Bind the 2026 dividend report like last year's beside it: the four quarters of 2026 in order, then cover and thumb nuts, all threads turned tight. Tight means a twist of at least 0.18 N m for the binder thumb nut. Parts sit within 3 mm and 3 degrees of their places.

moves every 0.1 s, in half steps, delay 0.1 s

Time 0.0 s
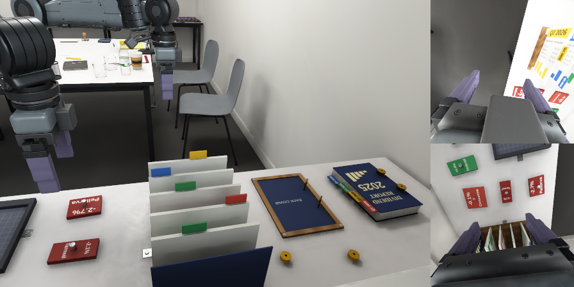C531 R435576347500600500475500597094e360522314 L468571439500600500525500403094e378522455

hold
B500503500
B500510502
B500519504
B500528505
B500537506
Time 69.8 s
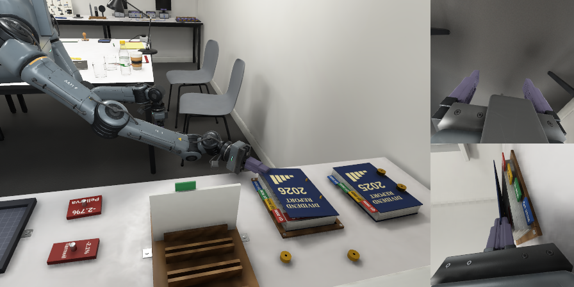C531 R548625421581509442487599496002e424594435 L435671554500600500537500407094e344622557

R500500500
hold
R494498506
R482500513
R470500520e492510475
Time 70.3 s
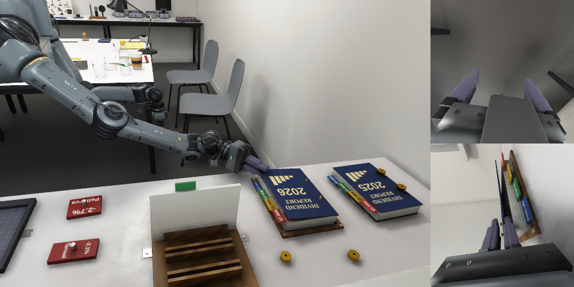C531 R546625422581509442486599496013e423595433 L435671554500600500537500407094e344622557

R463500524
R465494523
R473480521
R482468513
R493466504
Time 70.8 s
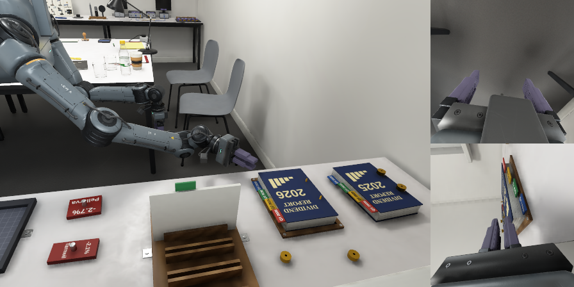C531 R538621428581510442486599497013e420596426 L434671554500600500537500407094e344622557

R500470500
R503472501
R501480502
R500490500
hold
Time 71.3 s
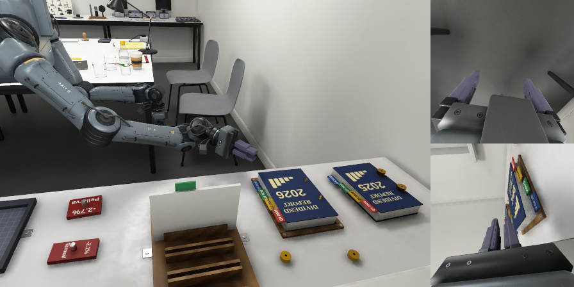C531 R538615428581509442486599496013e421594423 L435671554500600500537500407094e344622557

hold
hold
B499499502
B496495507
B492490515
B488485524
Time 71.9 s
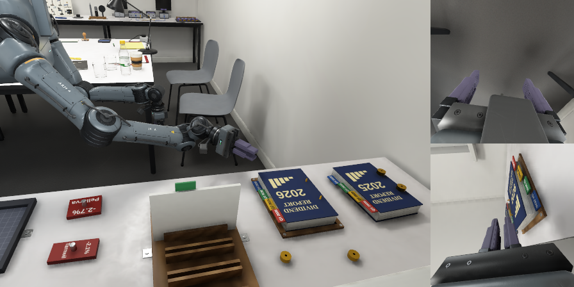C531 R538615430582509443486599496013e422594423 L433671554500600500538500408094e342622555

B483480532
B479474540
B476469547
B473465554
B470462560
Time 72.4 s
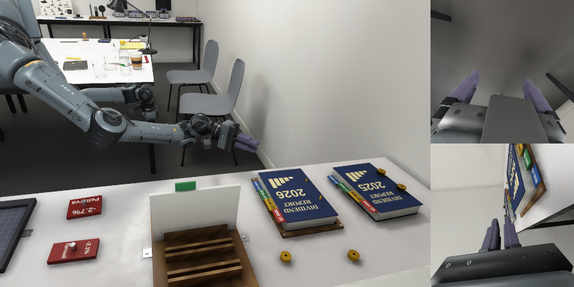C531 R541615446589509456487599494013e428594422 L419671552500600500551500414094e328622539

B468458565
B466455569
B464452574
L502500496 B463450576
B462448578
